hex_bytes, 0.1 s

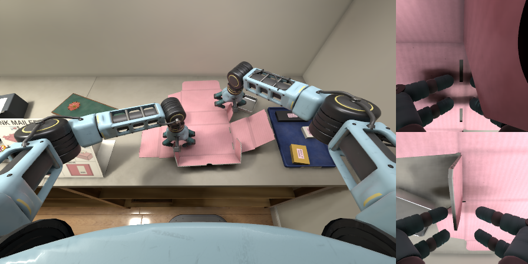R 140 567 508, -2 96 27, -100 0 -5, 34, tips 19 -25 109, 19 25 110, -19 25 110, -19 -25 110. L -78 609 322, 0 100 1, -100 0 -5, 19, tips 18 17 109, 19 -18 109, -19 -19 109, -19 18 109. Base. Head 0 58. Camera 605, 0 85 53, 100 0 0

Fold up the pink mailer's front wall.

88D8097688108C97FCB2C8008008008008008008008008008008008007FF7FF7D9800800800A7F800800800800800800800800800800800800800800800800800
